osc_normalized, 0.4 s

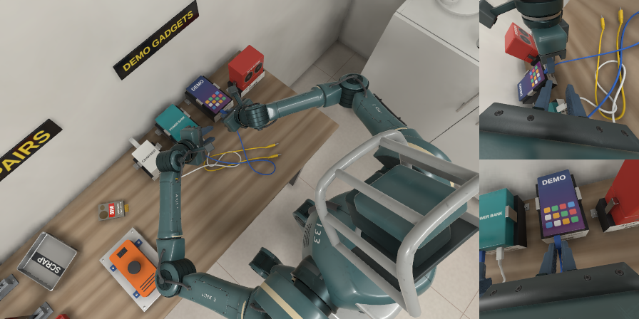R 585 -112 54, 64 1 -76, 2 -100 0, 11. L 556 -9 100, 15 -78 -61, -55 45 -70, 27. Base. Camera 170 222 1053, 25 -23 -94, -73 -69 -3

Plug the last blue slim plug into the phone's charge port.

[0.000, -0.001, 0.005, 0.000, 0.000, 0.000, 0.56, 0.000, 0.000, 0.000, 0.000, 0.000, 0.000, 0.51, -0.002, 0.000, -0.001]
